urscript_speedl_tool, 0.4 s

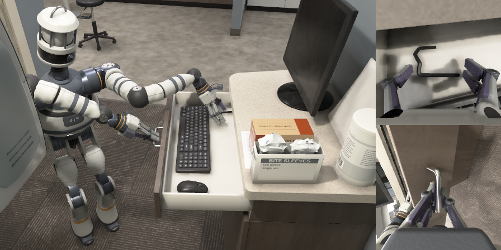R -138 897 1096, 78 61 15, -62 79 2, 9. L 161 929 1302, 59 79 -19, -21 -7 -97, 108. Camera 949, 0 60 80, 100 0 0

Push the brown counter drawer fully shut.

speedl(in_tool([0.000, 0.000, 0.000, 0.00, 0.00, 0.00]), a=5) # right
rq_move(255) # right
speedl(in_tool([0.010, 0.006, -0.093, -0.03, 0.00, 0.03]), a=5) # left
rq_move(26) # left
